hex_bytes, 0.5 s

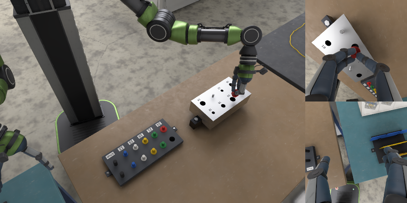R -396 692 254, 19 85 -50, -89 -6 -46, 126, tips 0 -75 146, 12 74 147, -12 74 147. L 356 739 640, 0 100 -1, -6 -1 -100, 0, tips 0 8 144, 12 -9 146, -12 -9 146. Base. Camera 896, 0 79 62, 100 0 0

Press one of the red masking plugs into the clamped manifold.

7FE8047FE8008008000008008008008008008008008008007F180286E8357E9808FFF800800800800800800800800800800800800
